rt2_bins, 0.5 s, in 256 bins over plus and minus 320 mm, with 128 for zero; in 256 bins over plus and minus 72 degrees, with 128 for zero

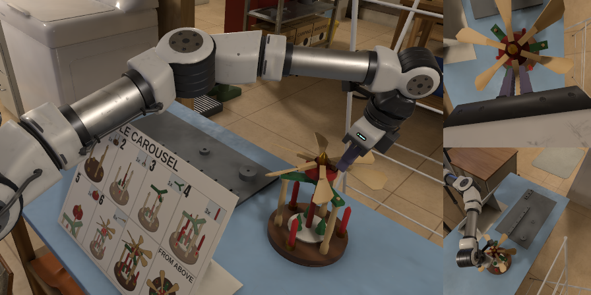R 829 -210 239, -2 31 -95, 100 8 0, 11. Base. Camera 199 -473 685, 60 57 -56, 71 -70 5

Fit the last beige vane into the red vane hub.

0 128 129 125 128 128 128 255 128 128 128
